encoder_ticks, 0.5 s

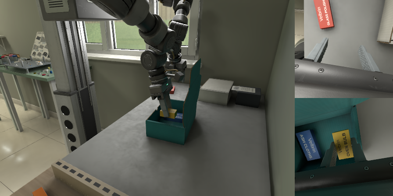R joints 70 21 -114 97 -57 -37 -14, 477 -160 910, 26 -1 -97, -6 -100 0, 32. L joints 78 12 -126 96 -75 -19 73, 430 232 927, 3 37 -93, 96 -28 -8, 70. Torso joints 947. Base. Camera 625 -751 1224, -34 86 -39, 94 35 -3
2850,2289,749,3157,1403,1631,1887,32,2932,2180,611,3141,1197,1832,2878,70,947,0,0,2048

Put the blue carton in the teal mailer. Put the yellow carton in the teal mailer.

2753,2237,708,2973,1559,1648,1750,30,2869,2266,530,3153,1218,1780,3104,70,947,0,0,2048
